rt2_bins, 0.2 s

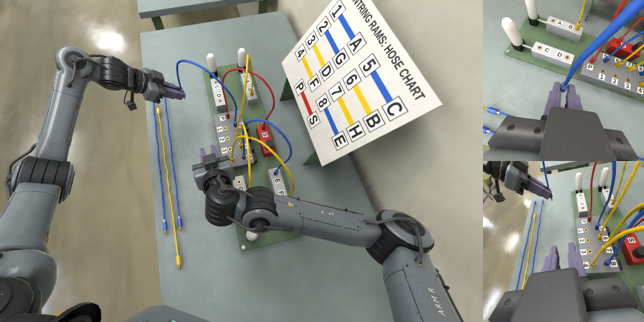R 419 178 194, 69 48 -53, 57 -82 0, 20. L 614 365 154, 45 -54 -71, -77 -64 0, 14. Base. Camera 213 16 754, 35 11 -93, 29 -96 0

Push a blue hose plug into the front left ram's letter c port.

0 128 128 128 128 128 128 202 136 126 126 128 128 133 255 128 128 128
